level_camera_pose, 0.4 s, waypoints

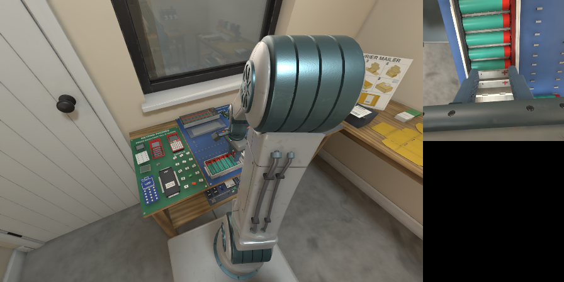R 96 538 430, 1 100 0, -44 0 90, 44. Base. Camera 585, 0 72 69, 100 0 0
R524635357501600500456500590044 B500500500

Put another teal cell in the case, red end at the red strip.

R529629374500600500456500590076
